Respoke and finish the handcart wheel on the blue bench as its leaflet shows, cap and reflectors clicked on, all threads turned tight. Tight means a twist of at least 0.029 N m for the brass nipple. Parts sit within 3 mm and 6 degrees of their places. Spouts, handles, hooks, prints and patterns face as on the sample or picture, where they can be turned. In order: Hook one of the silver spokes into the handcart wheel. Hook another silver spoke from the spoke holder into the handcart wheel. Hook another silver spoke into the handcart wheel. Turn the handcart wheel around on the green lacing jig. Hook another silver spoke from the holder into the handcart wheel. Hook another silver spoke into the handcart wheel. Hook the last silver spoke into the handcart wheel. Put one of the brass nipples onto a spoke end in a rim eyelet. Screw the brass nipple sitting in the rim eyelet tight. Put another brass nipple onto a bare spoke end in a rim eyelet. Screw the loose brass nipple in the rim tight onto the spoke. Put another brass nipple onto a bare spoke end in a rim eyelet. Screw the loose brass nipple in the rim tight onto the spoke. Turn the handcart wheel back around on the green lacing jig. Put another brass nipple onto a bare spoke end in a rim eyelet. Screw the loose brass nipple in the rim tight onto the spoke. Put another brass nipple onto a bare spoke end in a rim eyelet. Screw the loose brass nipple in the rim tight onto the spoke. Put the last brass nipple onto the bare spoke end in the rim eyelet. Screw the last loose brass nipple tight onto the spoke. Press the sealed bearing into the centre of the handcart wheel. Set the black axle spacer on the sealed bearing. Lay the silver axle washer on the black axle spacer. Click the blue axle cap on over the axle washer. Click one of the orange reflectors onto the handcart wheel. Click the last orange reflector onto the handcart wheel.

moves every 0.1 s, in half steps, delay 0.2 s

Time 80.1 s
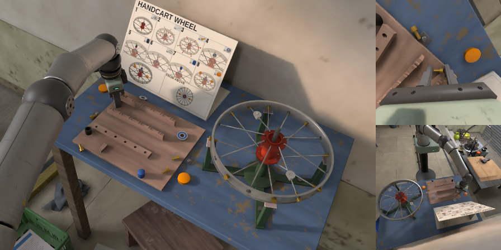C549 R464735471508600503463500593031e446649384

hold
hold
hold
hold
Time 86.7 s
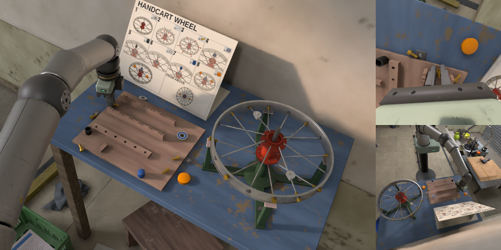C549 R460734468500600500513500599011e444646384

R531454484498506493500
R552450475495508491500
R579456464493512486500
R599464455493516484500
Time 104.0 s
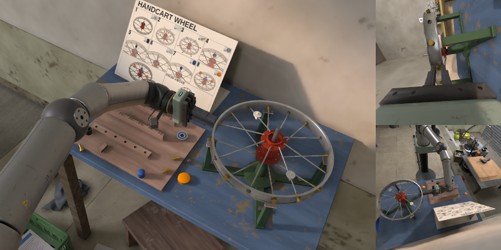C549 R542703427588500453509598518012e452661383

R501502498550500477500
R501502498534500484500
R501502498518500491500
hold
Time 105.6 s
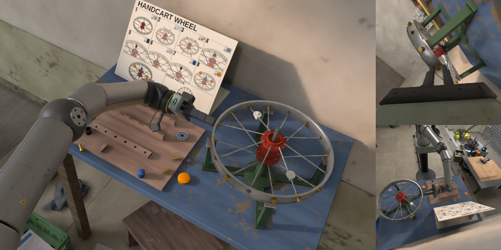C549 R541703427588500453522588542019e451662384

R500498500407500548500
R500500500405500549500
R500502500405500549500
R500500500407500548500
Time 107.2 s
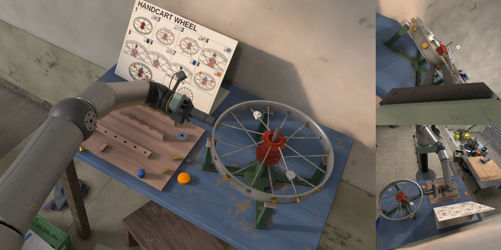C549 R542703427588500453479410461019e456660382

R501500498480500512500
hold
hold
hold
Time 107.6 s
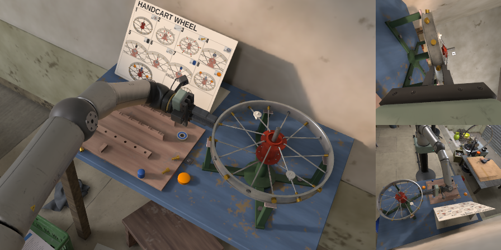C549 R542703426588500452492401485019e457659382

R500500500500500500491
hold
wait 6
R500502500511500493500
R500502500531500484500
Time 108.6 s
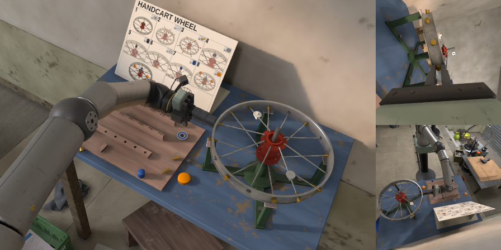C549 R542703426588500452492401485012e457659382

R500502500553500473500
R500500500572500463500
R500500500584500458500
R500500500587500457500
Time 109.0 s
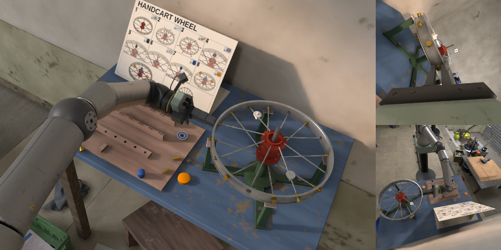C549 R542703426588500453480409464012e457660382

R500500500585500456500e497500500
R500500500586500454500
R501500498586500454500
R501500498585500456500
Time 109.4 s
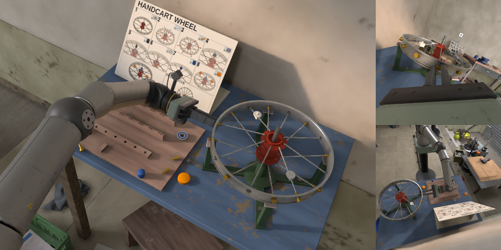C549 R542703426588500453457459419012e455660383

R501500498581500458500
R500500500573502464500
R500500500558502470500
R501500498542500477500
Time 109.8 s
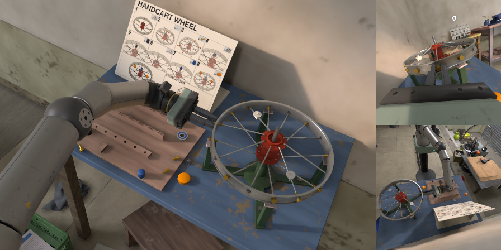C549 R542703426588500453456530416012e454660383

R501500498526500487500
hold
hold
R501500498522502489500
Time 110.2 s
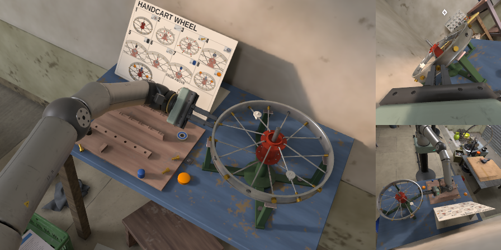C549 R542703427588500453464564432012e453660383

R501500498543502479500
R501500498555500470500
R501500498563500467500
R501500498566500466500e502500501
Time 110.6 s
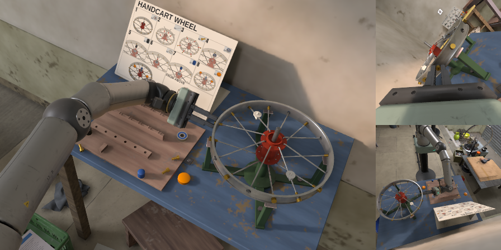C549 R542703427588500453470577444012e453661383

R501500498566500466500
R501500498568502468500
R501500498569502466500
R501502498566500466500
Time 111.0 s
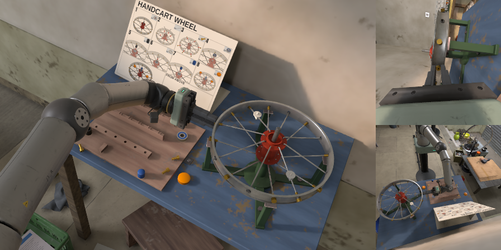C549 R542703427588500453494599488012e452661383

R501502498562500468500
R501502498549500475500
R501502498534500484500
R501502498518500491500
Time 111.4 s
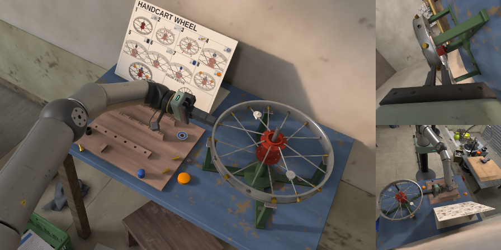C549 R542703427588500453520591537012e451662384

hold
hold
R501502498512500495500
R501502498524500489500
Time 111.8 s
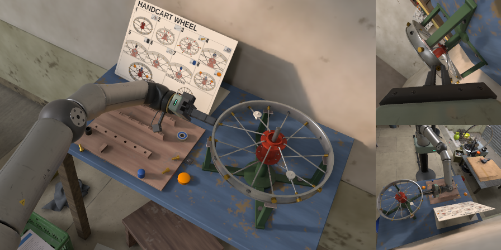C549 R542703427588499453528582551012e451663384

R501502498529500487500
R501502498529500487500
R501502498518502491500
hold
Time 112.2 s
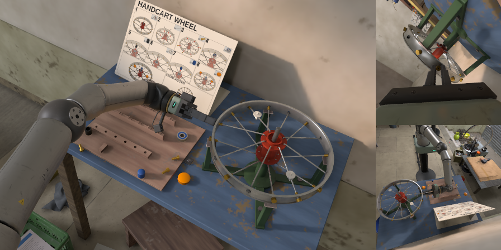C549 R542703427588500453533571562012e450663384

hold
R500500500500500500500
hold
hold
hold
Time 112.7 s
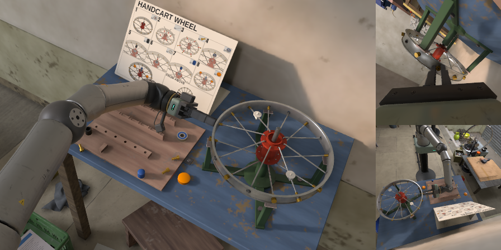C549 R542703427588499452537564568012e450663384

R500500500500500500507
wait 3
R500500500499500502500
R499500502488500508500
R499500502472500516500
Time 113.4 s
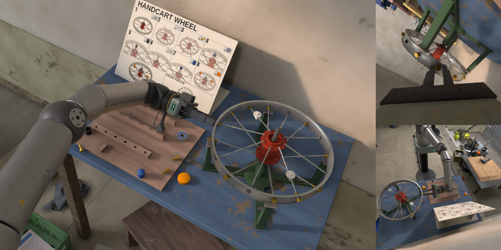C549 R542703426588499452537564568019e450663384

R499500502447500527500
R499500502423500540500
R498500499409500547500
R501500498407500548500
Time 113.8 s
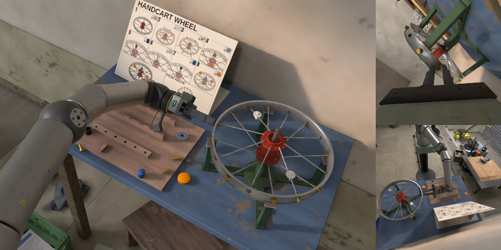C549 R542703427588500453528582551019e451663384

R500500500407500548500
R500500500407500548500
R500500500405500549500
R500502500405500549500
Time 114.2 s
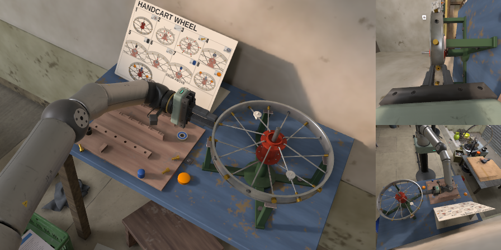C549 R542703427588500453492598485019e452662383

R500500500407500548500
R500500500407500548500
R501500498407500548500
R500500500407500548500
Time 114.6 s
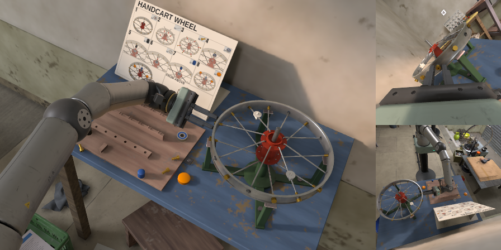C549 R541703427588500453460555427019e453661383

R500498500405500549500
R500500500405500549500
R500500500407500548500
R500500500408500549500
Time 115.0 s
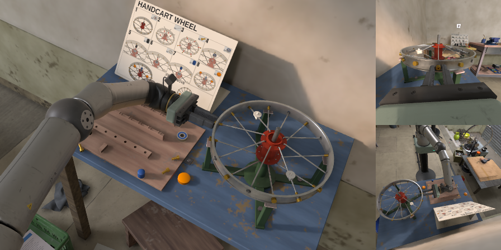C549 R542703427588500453454478414019e455660383

R500500500414500546500
R500500500423500540500
R503502500439500530500
R504500498457498521500
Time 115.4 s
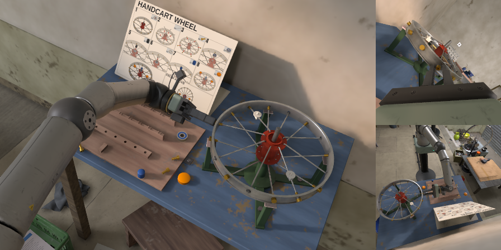C549 R541703427588500453475416453019e456660383

R503500500477498512500
hold
hold
hold
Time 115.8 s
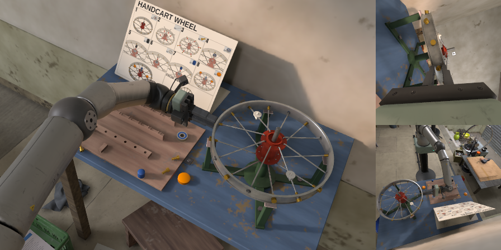C549 R542703426588500453492402484019e457659382

R498500499500502500491
hold
R500500500500500500500
hold
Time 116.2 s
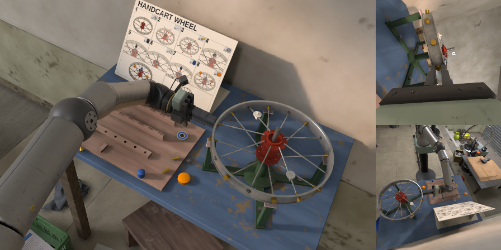C549 R542703426588500452492401485012e457659382

hold
R500502500518500491500
R500502500539500480500
R500502500558500470500
R501500498572500463500
